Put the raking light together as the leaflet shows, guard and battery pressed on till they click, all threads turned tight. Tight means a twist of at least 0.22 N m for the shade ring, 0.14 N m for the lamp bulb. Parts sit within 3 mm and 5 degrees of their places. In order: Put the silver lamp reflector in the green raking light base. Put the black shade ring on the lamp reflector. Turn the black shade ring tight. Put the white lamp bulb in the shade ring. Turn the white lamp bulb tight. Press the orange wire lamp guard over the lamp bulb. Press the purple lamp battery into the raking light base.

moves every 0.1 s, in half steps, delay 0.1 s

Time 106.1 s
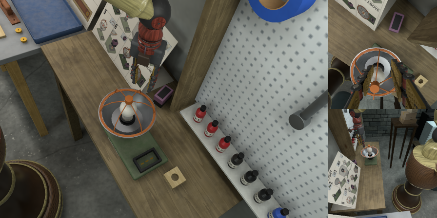C557 R511681390500600499598500480045e423556362

R562566586502410499539
R564576573502410499500
R559586555502414499500
R553592537503420498500
R541584523503432498500
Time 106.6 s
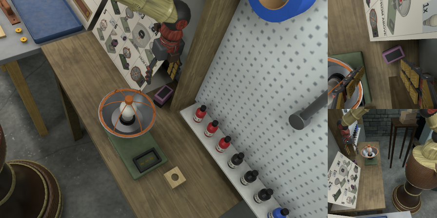C557 R528700410499600499584501554088e440579375

R531568515503446498500
R520546509503466498500
R509530503501484497500
R503516501
R500506500502498499500
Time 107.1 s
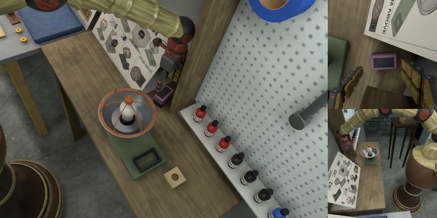C557 R534715414500600499560501580088e447596379

hold
R500500496
Re510510505
hold
hold
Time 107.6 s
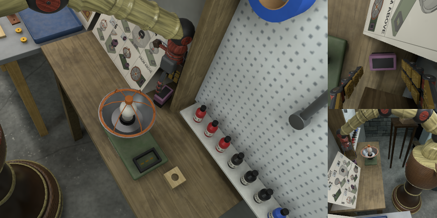C557 R535716414500600500560500580088e448597379

R496508498
R497524499499502498500
R497540499
R499544498
R498542497
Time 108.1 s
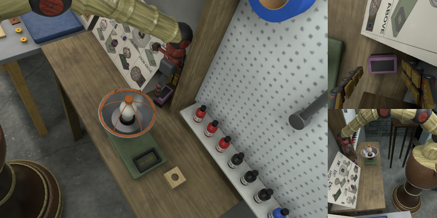C557 R535722414500600499561501579088e449600380

R498536497
R498526497
R498518497502500499500
hold
hold
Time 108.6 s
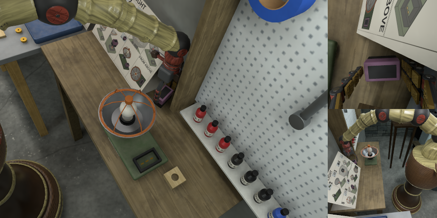C557 R535731414500600500561500579088e451606380

hold
R496496498500500500478
hold
hold
hold
hold
